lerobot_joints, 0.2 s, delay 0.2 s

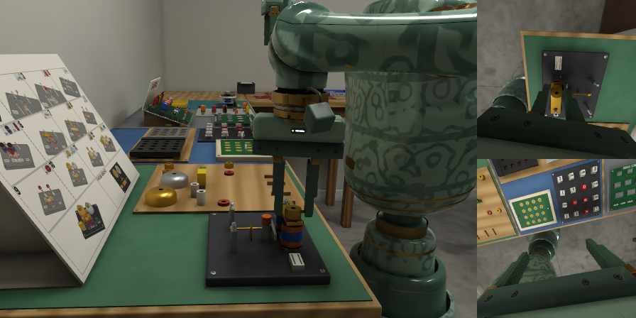R joints 130 58 -79 123 -110 143 -163, 332 -245 302, 0 0 -100, 0 -100 0, 110. L joints 70 86 -62 118 -128 110 75, 385 425 70, 0 0 -100, 98 -19 0, 29. Torso joints 300. Base. Camera 488 893 266, -6 -96 -27, -100 6 1
{"right_j1.pos": 129.6, "right_j2.pos": 58.0, "right_j3.pos": -78.6, "right_j4.pos": 123.1, "right_j5.pos": -110.2, "right_j6.pos": 143.4, "right_j7.pos": -162.9, "right_grip.pos": 100, "left_j1.pos": 69.7, "left_j2.pos": 85.9, "left_j3.pos": -62.1, "left_j4.pos": 117.9, "left_j5.pos": -127.6, "left_j6.pos": 109.5, "left_j7.pos": 75.2, "left_grip.pos": 26, "t1.pos": 299.9, "forward.pos": 0.0, "left.pos": 0.0, "turn_left.pos": 0.0}

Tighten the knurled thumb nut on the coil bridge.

{"right_j1.pos": 129.6, "right_j2.pos": 58.0, "right_j3.pos": -78.5, "right_j4.pos": 123.1, "right_j5.pos": -110.2, "right_j6.pos": 143.4, "right_j7.pos": -162.9, "right_grip.pos": 100, "left_j1.pos": 73.0, "left_j2.pos": 85.9, "left_j3.pos": -65.4, "left_j4.pos": 117.8, "left_j5.pos": -127.4, "left_j6.pos": 109.4, "left_j7.pos": 126.6, "left_grip.pos": 26, "t1.pos": 299.9, "forward.pos": -0.2, "left.pos": 0.2, "turn_left.pos": 0.0}
